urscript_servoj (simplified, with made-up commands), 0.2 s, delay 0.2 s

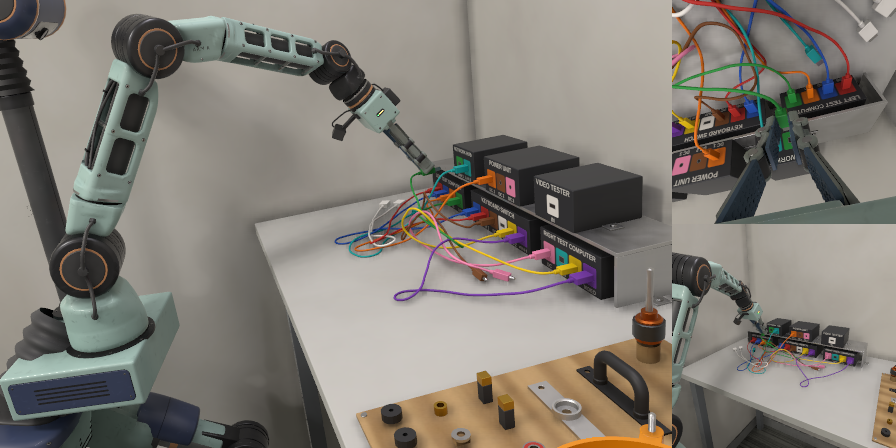R joints -10 23 25 88 -32 40 37, 634 278 135, 58 12 -81, -21 98 -1, 14. Torso joints 145. Base. Camera 464 -976 444, -2 95 -32, 99 -3 -14
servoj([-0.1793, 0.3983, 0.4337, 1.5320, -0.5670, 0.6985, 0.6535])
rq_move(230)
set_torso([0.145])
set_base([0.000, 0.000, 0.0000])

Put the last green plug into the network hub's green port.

servoj([-0.1750, 0.4092, 0.4368, 1.5182, -0.5610, 0.7001, 0.6432])
rq_move(255)
